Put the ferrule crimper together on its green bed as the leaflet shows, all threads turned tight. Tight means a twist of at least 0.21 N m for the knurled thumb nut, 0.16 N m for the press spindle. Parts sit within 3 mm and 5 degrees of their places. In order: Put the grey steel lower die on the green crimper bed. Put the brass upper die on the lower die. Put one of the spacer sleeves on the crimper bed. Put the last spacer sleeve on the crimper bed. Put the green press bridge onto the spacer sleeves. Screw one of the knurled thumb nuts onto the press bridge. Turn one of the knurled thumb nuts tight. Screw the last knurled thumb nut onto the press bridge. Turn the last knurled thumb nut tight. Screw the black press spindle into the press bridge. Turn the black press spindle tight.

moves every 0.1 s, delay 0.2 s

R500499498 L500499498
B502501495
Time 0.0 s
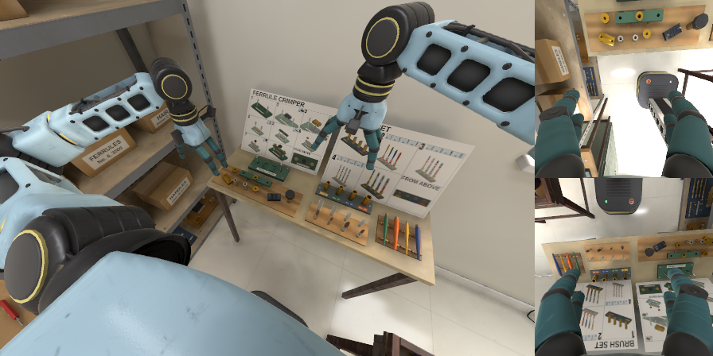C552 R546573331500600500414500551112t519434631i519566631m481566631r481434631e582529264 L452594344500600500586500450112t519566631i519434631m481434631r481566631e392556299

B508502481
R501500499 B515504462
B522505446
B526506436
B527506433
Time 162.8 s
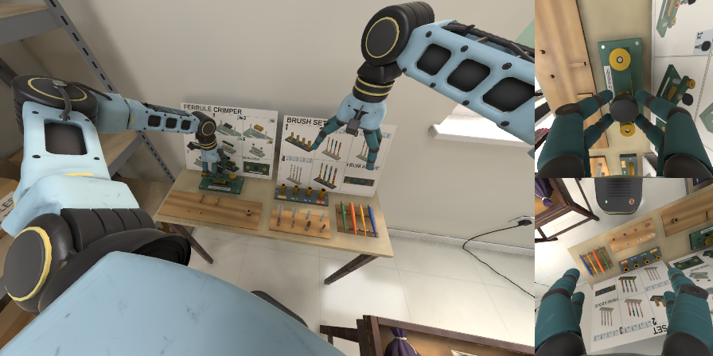C552 R546573331500600500414500551112t519434631i519566631m481566631r481434631e582529264 L448640372500600500518500598029t519523631i519477631m481478631r481522631e411542319

L500498499500417500500
L500499498500416500500i500501500
L500499498500416500500
L500499498500416500500e510491505
L500499498500416500500
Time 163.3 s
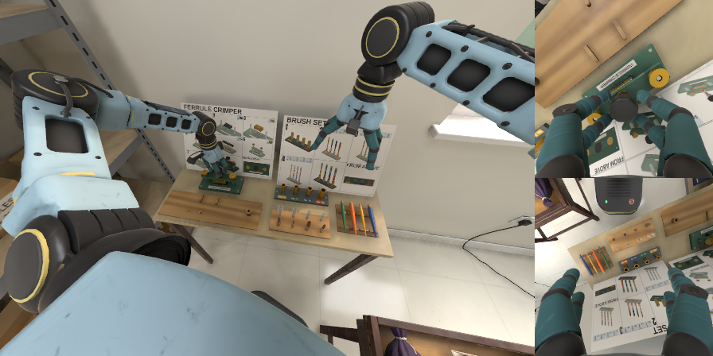C552 R546573331500600500414500551112t519434631i519566631m481566631r481434631e582529264 L448640372500600501422500563032t519524631i519476631m481476631r481525631e412541320

L500499499500416500500
L500498499500416500500
L500498499500416500500
L500498498500416500500e512490505
L500499498500415500500
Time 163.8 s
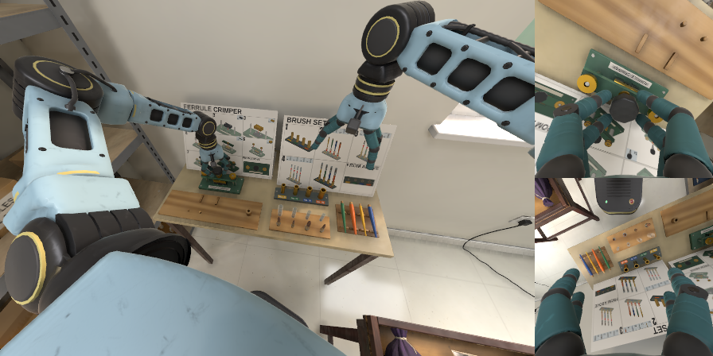C552 R546573331500600500414500551112t519434631i519566631m481566631r481434631e582529264 L448639372500600500409500459032t519524631i519476631m481476631r481524631e415537321

L501499498500416500500
L500499498500416500500e517488506
L500499498500416500500
L500498499501416500500
L500498499501416500500e521487506
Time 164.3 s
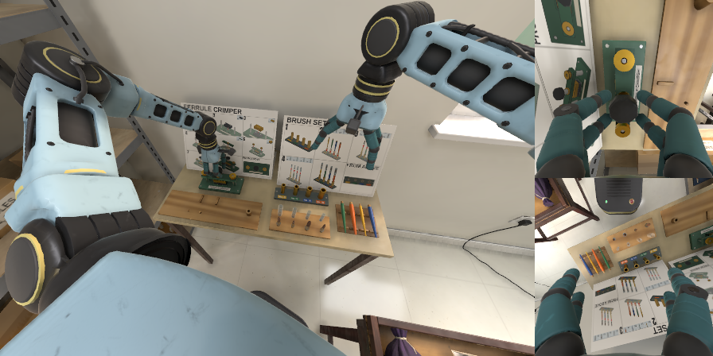C552 R546573331500600500414500551112t519434631i519566631m481566631r481434631e582529264 L448640372500600500497500400032t519524631i519476631m481476631r481524631e419533323

L500498499501416500500
L500499499500416500500e516492504
L500499498500416500500e510497503
L500499498500416500500e505500502
L500499498500418501500
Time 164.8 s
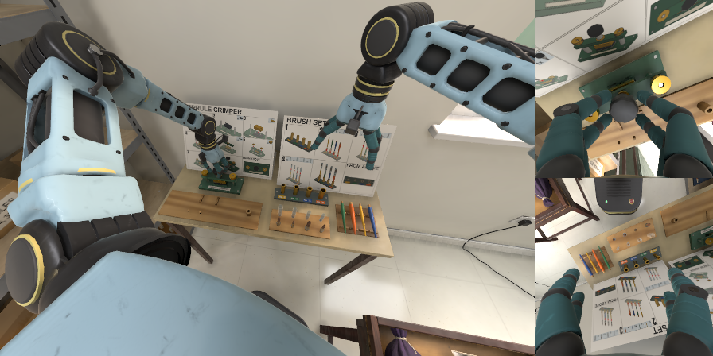C552 R546573331500600500414500551112t519434631i519566631m481566631r481434631e582529264 L448640372500600500588500453032t519524631i519476631m481476631r481524631e426528324

L500499498500426500500e506499502
L501499499500439500500e504501502
L501498499500460500500
L500498499500478500500
L500499498
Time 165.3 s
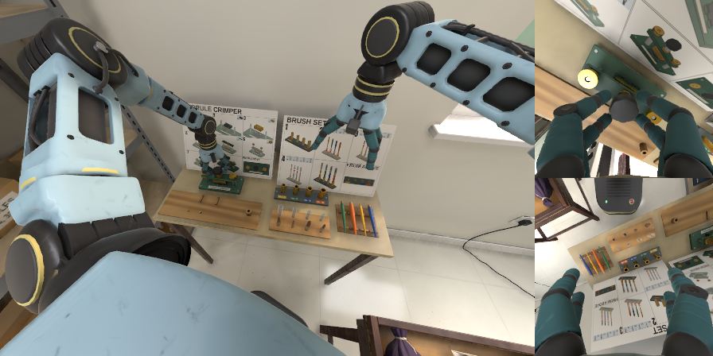C552 R546573331500600500414500550112t519434631i519566631m481566631r481434631e582529264 L448639372500600500588500547032t519524631i519476631m481476631r481524631e428527325

hold
hold
hold
L500499499500501501500t500495500i500506500m500504500r500495500
L500499499500504501500
L500499499500513500500m500504500r500495500
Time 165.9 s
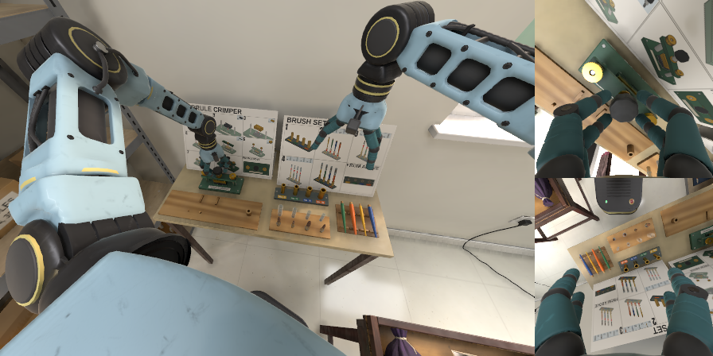C552 R546573331500600500414500551112t519434631i519566631m481566631r481434631e582529264 L448639372500600500581500558031t519524631i519476631m481476631r481524631e428527325

L501499498500525500500t500495500i500506500m500504500r500495500
L501499498500543500500t500495500i500506500m500504500r500495500
L500499498500559500500t499500500i500501499m500504500r500495500
L500499498500570500500t500499500i500503499m500500501r500499500
L500499498500576499500t500496499i500508497m500504499r500494498e482514496
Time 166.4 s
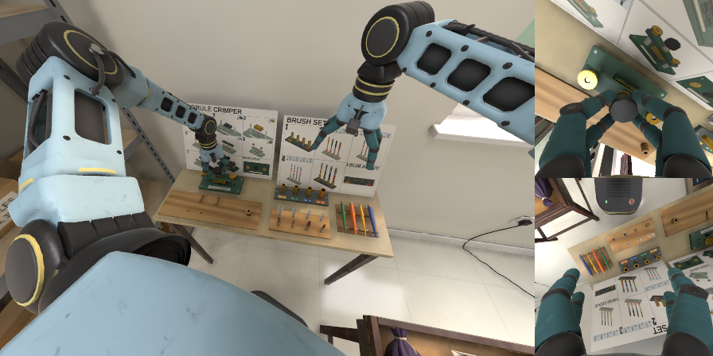C552 R546573331500600500414500551112t519434631i519566631m481566631r481434631e582529264 L448639372500600500595500532019t519517631i519482632m481481631r481518631e426528324

L500499498500578499500t500492498i500514496m500509497r500490496
L500499498500578499500t500491497i500517494m500513495r500486495
L500499498500578500500i500516494r500487495
L500499498501578500500
L500499498501578500500
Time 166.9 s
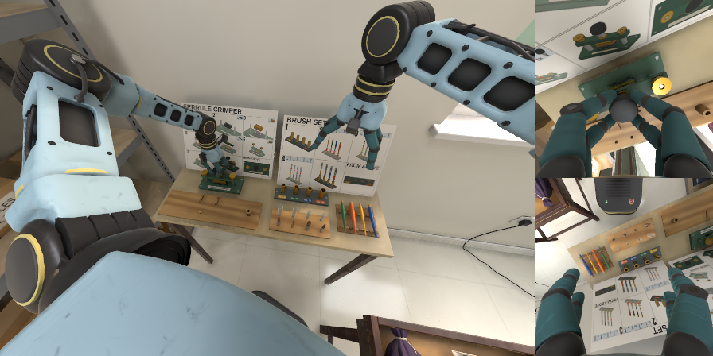C552 R546573331500600500414500551112t519434631i519566631m481566631r481434631e582529264 L448639372500600500579500438017t519516631i519483631m481483631r481517631e420532323

L500499498500578500500
L500499499500578500500e495508499
L501499499500578500500
L501499499500579500500
L501499498500579500500
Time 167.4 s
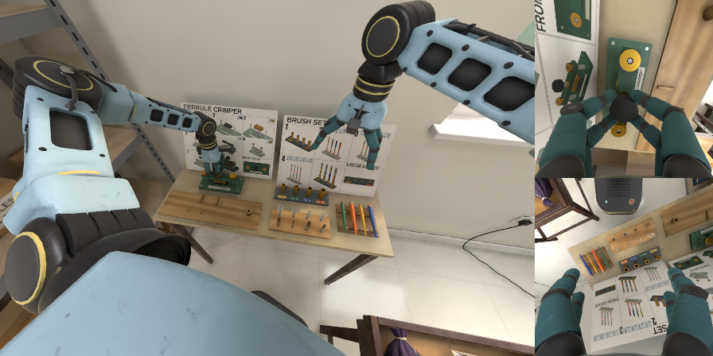C552 R546573331500600500414500551112t519434631i519566631m481566631r481434631e582529264 L448640372500600500488500401017t519516631i519483631m481483630r481517631e415537321

L500499498500578500500
L500499498500578500500
L500499498500578500500
L501499498500578500500
L501499498500579500500e503500502
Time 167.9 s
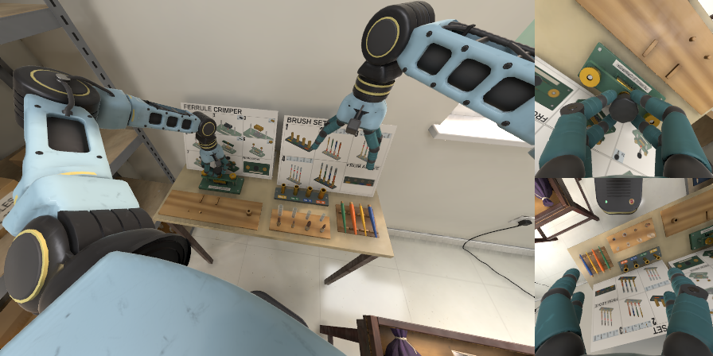C552 R546573331500600500414500551112t519434631i519566631m481566631r481434631e582529264 L448640372500600500409500460016t519516631i519483631m481483630r481517631e412540320

L501499498500579500500
L501499498500579500500
L501499498500578500500
L500499498500578500500e503499502
L500499498500578500500
